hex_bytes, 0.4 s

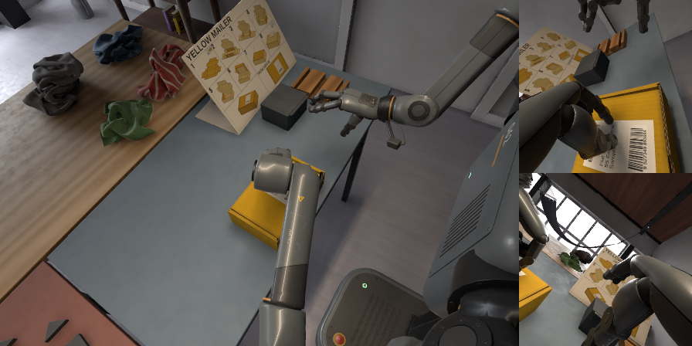R 128 630 576, -55 79 28, -71 -61 36, 96, tips 17 -13 122, 29 101 125, 6 107 125, -13 41 66. L -3 699 442, 0 100 3, -5 3 -100, 6, tips 17 -31 123, 25 -62 125, 6 -44 75, -13 -40 67. Base. Camera 794, -8 83 55, 100 10 0

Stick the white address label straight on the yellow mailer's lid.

80080080080080080000080080080080080080080080080080080080080480D864800800800EF8800800800800800800800800800800800800800800800
